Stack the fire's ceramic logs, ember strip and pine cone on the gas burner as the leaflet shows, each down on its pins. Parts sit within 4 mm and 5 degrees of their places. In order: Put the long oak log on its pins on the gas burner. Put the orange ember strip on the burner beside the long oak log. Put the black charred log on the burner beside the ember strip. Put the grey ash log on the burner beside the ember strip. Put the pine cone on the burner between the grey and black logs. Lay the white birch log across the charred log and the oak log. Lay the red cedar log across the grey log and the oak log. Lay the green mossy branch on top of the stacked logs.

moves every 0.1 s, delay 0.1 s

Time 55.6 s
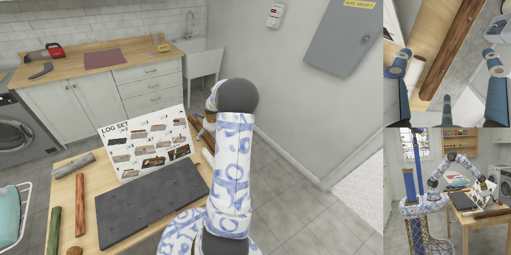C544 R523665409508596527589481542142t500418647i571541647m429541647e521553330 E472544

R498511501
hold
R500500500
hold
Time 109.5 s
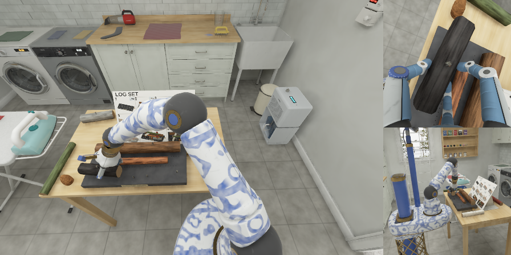C548 R400665337453588501509504600052t500458647i525516645m474517645e493563317 E498549

R504505499499499500500
R504506499498499500500
R503506500
R501507500499500501500
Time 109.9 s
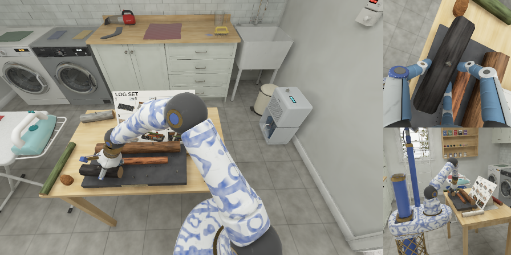C548 R401668337453588499508506600052t500458647i525516645m474517645e493564318 E498549

R500507500
R500507500
R501507500
R501506500
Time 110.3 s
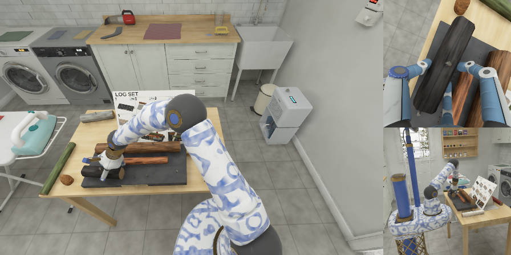C548 R401671337452588498508506599052t500458647i525516645m474517645e493566320 E498549

R501505500
R500503499
R500501499
hold
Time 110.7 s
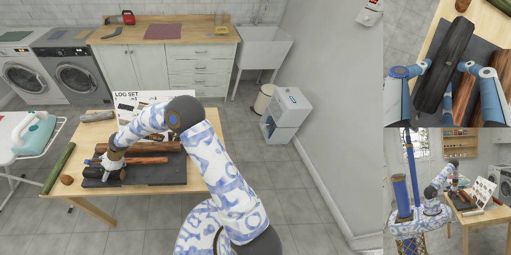C548 R401673337452588499508506599052t500458647i525515645m474516645e492567320 E498549

hold
R500501500t500512498i498495499m503495499
Rt500501500i499500500m500500501
Rt500499500i501501500m499500500
Rt500498500i502501500m498500500
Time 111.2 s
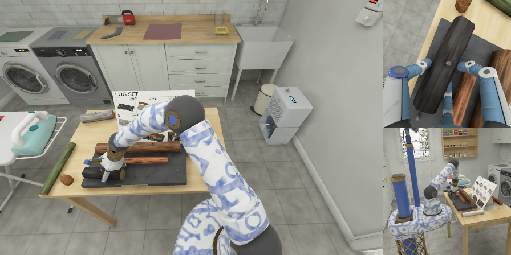C548 R401673337452588498508506599054t500456647i526516645m474518646e492567320 E498549

Rt500498500m497500500
Rt500498500i503501500m496501500
Rt500496500i509504501m490504501
Ri510505501
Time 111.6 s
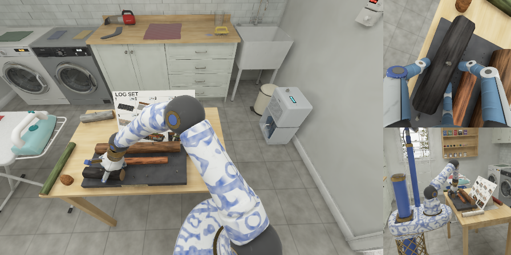C548 R401673337452588498508506599062t500453647i530518646m470519646e492567320 E498549

Rt500500499m492503501
Rt500503499
R500500499t500504500i502501500m494502501
Rm493502501
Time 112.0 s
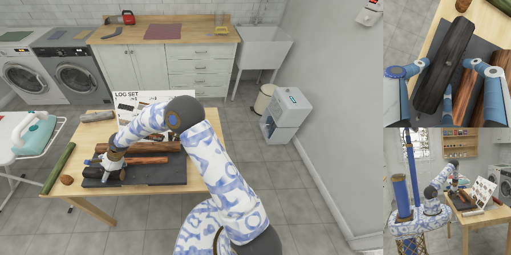C548 R401673337452588499508506599070t500454646i537522646m466521646e492567320 E498549

Ri501500500m492502501
R501501499m492502501
Rm491502501
Rm491502501
Rm490502501
